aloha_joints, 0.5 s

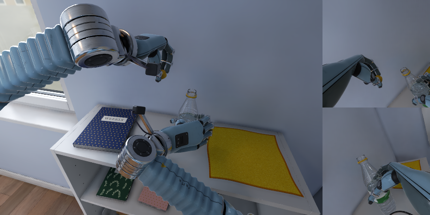R joints 47 -2 -53 97 -43 -113 139, 544 57 104, 84 36 -40, 40 -92 0, 61, tips 16 48 129, 25 125 127, 6 127 127, -11 126 122, -27 125 106. L joints 62 69 -30 129 48 -78 56, 539 140 262, 31 -3 -95, -93 19 -31, 23, tips 17 -71 128, 25 -109 128, 7 -112 128, -11 -105 123, -28 -108 106. Torso joints 516. Camera 107 23 443, 80 21 -56, 26 -97 0
[1.079, 1.207, -0.520, 2.255, 0.830, -1.355, 0.984, 0.21, 0.017, -0.071, 0.128, 0.025, -0.109, 0.128, 0.007, -0.112, 0.128, -0.011, -0.105, 0.123, -0.028, -0.108, 0.106, 0.819, -0.030, -0.933, 1.697, -0.747, -1.970, 2.430, 0.57, 0.016, 0.048, 0.129, 0.025, 0.125, 0.127, 0.006, 0.127, 0.127, -0.011, 0.126, 0.122, -0.027, 0.125, 0.106, 0.516]

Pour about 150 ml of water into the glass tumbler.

[1.078, 1.208, -0.520, 2.257, 0.829, -1.355, 0.986, 0.07, 0.018, -0.084, 0.125, 0.024, -0.101, 0.126, 0.007, -0.105, 0.126, -0.011, -0.106, 0.122, -0.028, -0.109, 0.106, 0.857, -0.014, -0.930, 1.742, -0.712, -2.009, 2.399, 0.42, 0.016, 0.063, 0.128, 0.024, 0.110, 0.126, 0.006, 0.117, 0.126, -0.011, 0.121, 0.122, -0.027, 0.122, 0.106, 0.516]
